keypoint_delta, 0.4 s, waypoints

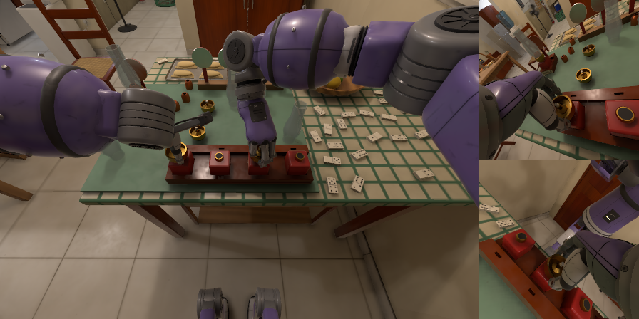R 53 363 277, -1 100 0, 28 0 -96, 48, tips 14 15 124, 24 78 126, 6 79 126, -10 40 65. L -168 364 277, 0 100 0, 52 0 -85, 49, tips 15 -13 125, 24 -78 125, 6 -77 125, -10 -40 65. Base. Head 0 56. Camera 483, 0 82 57, 100 0 0

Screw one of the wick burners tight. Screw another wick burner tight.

R499501501537500481463499516t504535490i498481496m500481494r500500495 L500500501459500508541500492t503464490i498520496m500518496r500500495 B500500500 E500499
